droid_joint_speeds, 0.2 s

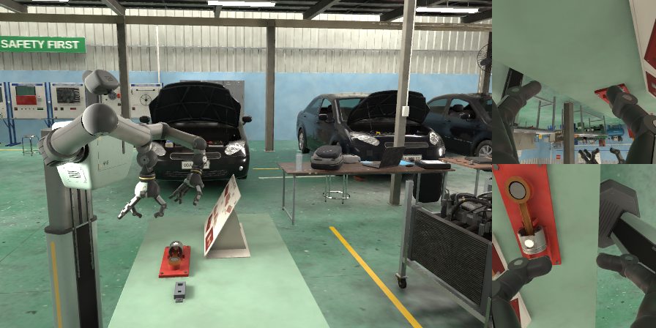R joints 114 27 -107 135 -70 12 -8, 348 -93 197, -3 -1 -100, -90 -43 3, 45, tips 0 -32 129, 23 102 129, 0 30 131, -23 102 129. L joints 94 104 -107 125 -70 24 -81, 283 367 129, -5 -55 -84, 98 -19 7, 73, tips 0 46 145, 23 -99 132, 0 -45 147, -23 -100 132. Torso joints 795. Base. Camera 1170 -1341 684, -31 93 -19, 95 32 0

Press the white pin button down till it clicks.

done
